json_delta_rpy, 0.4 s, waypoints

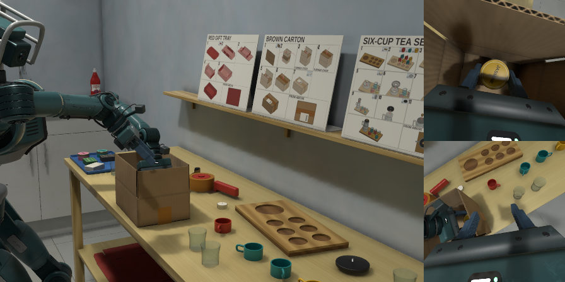R 508 -257 252, 67 0 -74, -1 -100 -1, 70. L 539 -124 87, 14 -46 -88, -96 -28 0, 56. Base. Camera 462 -1701 616, 16 96 -21, 99 -16 1

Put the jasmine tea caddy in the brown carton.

{"right": {"position": {"x": -0.1, "y": 0.0, "z": 0.1}, "rotation": {"roll": 0.0, "pitch": 0.1, "yaw": 0.1}}, "left": {"position": {"x": -0.2, "y": -0.3, "z": -29.3}, "rotation": {"roll": 0.0, "pitch": -0.1, "yaw": 0.1}, "grip": 0.49}, "base": {"forward": -0.3, "left": 0.0, "turn_left": 0.0}}
